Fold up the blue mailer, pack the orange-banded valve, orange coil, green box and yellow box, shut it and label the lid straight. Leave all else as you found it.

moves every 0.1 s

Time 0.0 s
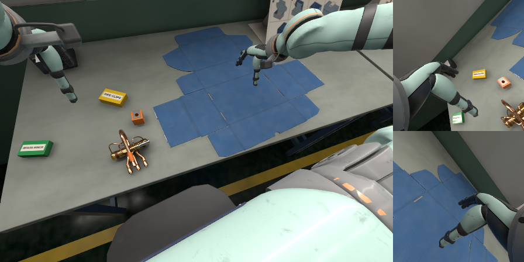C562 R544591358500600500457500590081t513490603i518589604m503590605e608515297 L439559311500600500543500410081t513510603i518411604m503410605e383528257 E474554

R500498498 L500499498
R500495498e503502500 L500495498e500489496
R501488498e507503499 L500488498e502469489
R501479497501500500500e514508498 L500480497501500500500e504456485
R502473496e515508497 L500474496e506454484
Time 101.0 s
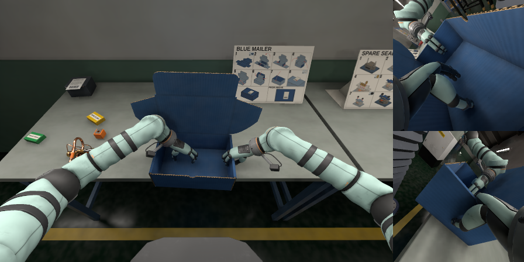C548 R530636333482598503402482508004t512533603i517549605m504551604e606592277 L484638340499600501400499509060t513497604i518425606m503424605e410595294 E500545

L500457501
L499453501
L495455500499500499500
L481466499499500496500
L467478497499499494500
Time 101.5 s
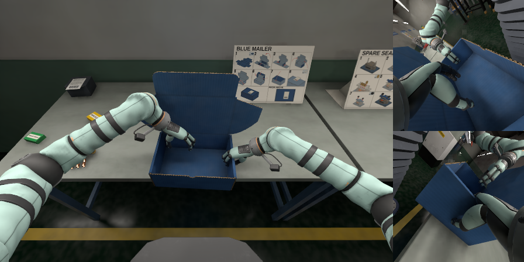C548 R530636333482598503402482509004t512533603i518549605m504551604e606592277 L480616339502600501400502509060t513497604i518425606m503424605e402584297 E500545

L457489496499499493500
L455496496498499493500
L464506497498499494500
L476514499499499496500
L488511500
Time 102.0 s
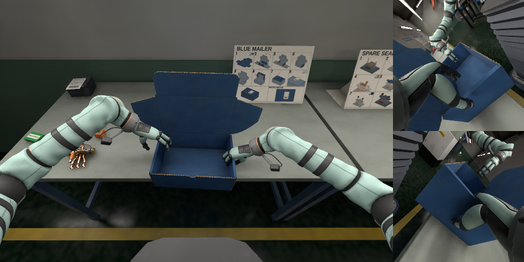C548 R530636333482598503402482509004t512533603i518549604m504551604e607592277 L461616337514599500401514506060t513497604i518425606m503424605e389585285 E500545

L497504501
hold
hold
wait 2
L501500502
L502500503
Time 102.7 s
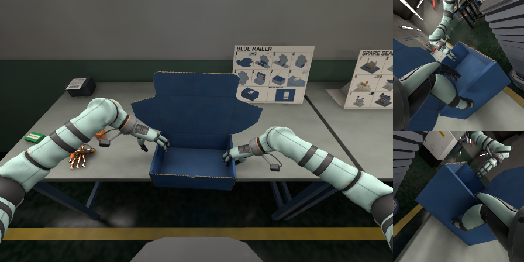C548 R530636333482598503402482509004t512533603i518549604m504551604e606592277 L460617337513599499401513506060t513497604i518425606m503424605e388585284 E500545

hold
hold
L500511501500500499500t500497500m500502500
L498523501t500494500i500504500m500505500e506517492
L498529501500500498500e507519491
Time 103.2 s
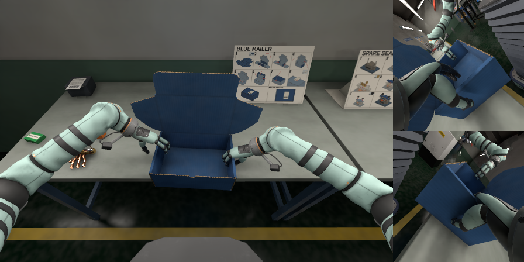C548 R530636333482598503402482509004t512533603i518549604m504551604e606592277 L460622337515599499401515506057t513495604i518425606m503426605e390589283 E500545

L498530501500499498500t500495500m500505500e506516492
L498526501t500495500i500504500m500505500e506513493
L499521501t500495500i500504500m500505500
L500515501500500500500t500495500i500504500m500505500
L501511501t500496500i500504500m500505500
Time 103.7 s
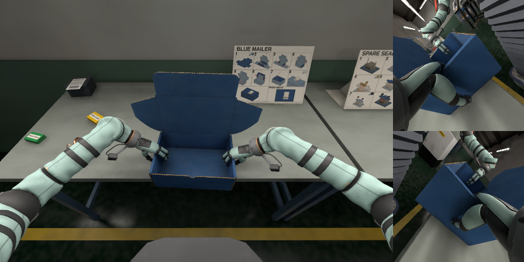C548 R530636333482598503402482509004t512533603i518549604m504551604e606592277 L459636337517599499402517506043t513488604i518431606m503433605e393596280 E500545

L500509501t500496500i500505500m500505500
L500511501t500496500i500505500m500505500
L500512501i500506500m500505500
L500512501t500496500i500506500m500505500
L500510501i500506500m500505500
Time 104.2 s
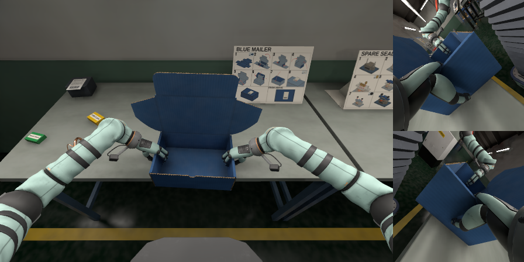C548 R530636333482598503402482509004t512533603i518549605m504551604e606592278 L459636338518598500402518506030t513483604i518439606m503441605e393596280 E500545

R501516500 L500507501t500496500i500506500m500505500
R501510500 L500504502t500496500i500506500m500505500
R501504499 L500502502t500496500i500506500m500505500
R500503499 L500501501t500496500i500507500m500505500
R500503499 Lt499496500i500507500m500506500
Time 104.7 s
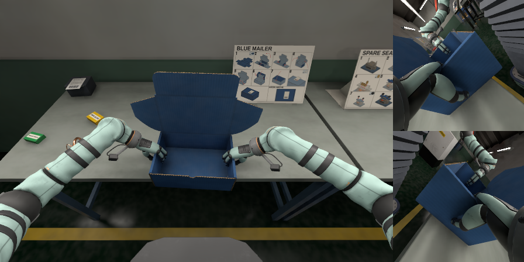C548 R530636332483598503402483508005t512533603i518550605m504551604e607591276 L459636337517599500402517506017t513477604i518448606m503448606e393596279 E500545

Lt499496500i500503500m500506500
Lt500496500i500501499m500500499
Lt500495500m500499499
Lt500495500
Lt500495500
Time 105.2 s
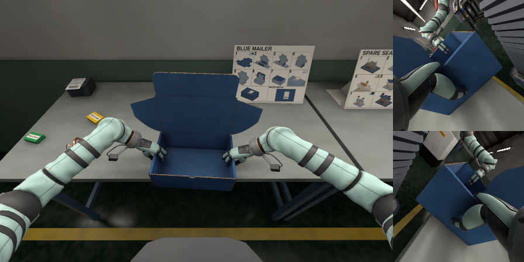C548 R530636332483598503402483508005t512533603i518550605m504551604e606591276 L459636337517599500402517506009t513471605i518449605m503449605e393596279 E500545

Lt500495500
Lt500498500 B501502499
Lt501494498i500505499m500503499 B504509496
Lt501487495i499510497m500505498 B508519491
Lt502482492i499514495m500507497 B513530485
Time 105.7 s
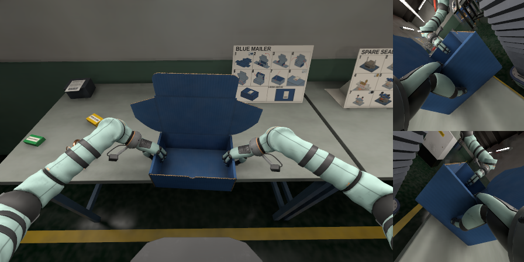C548 R529636332482598503402482508005t513533603i518549605m504551604e604591277 L458636338516599500401516506006t513468604i518450606m503449605e391596280 E500545

B518540481
Li499514495m501508497 B522548478
B524554475
B525557473
B526558472
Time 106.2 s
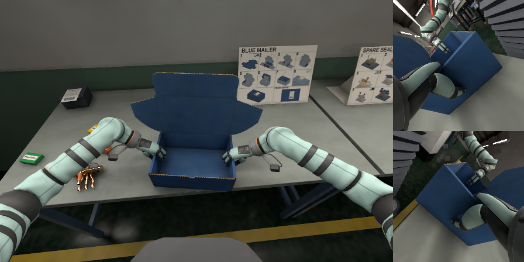C548 R530636332483598503402483508005t513533603i518549605m504551604e606591276 L459636337517599499402517506004t513467604i517451606m504450605e393596279 E500545

B526556473
B524552475
B521546478
B517538482
B512528486
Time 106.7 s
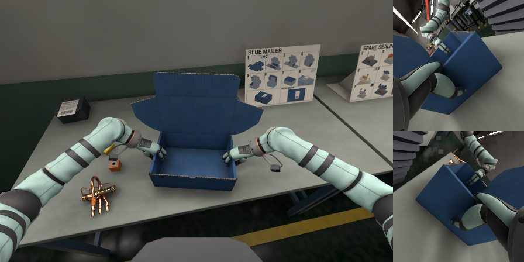C548 R530636332483599503402483508005t513533603i518549605m504551604e608591275 L460636337517598499402517506004t513467604i517451606m504450605e394596279 E500545

B507517492
Rt501514494i499490496
hold
hold
hold
